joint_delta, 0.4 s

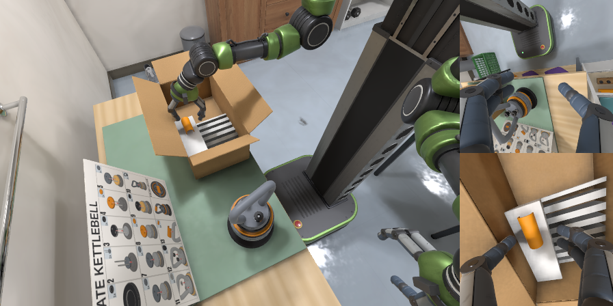R joints 4 -5 98 -8 -49 -169, 517 -265 169, 8 -2 -100, -97 22 -8, 63, tips 0 -41 145, 12 39 146, -12 40 147. L joints 46 -14 125 -6 -97 -157, 265 390 263, -15 -40 -90, 30 85 -43, 70, tips 0 44 145, 12 -43 147, -12 -43 147. Torso joints 780. Base. Camera 575 333 776, -18 -52 -83, -92 40 -5

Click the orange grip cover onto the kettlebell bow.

R497501484495514506501t500500500i500500500m500500500 L500500500500500500501t500500500i500500500m500500500 B500500500
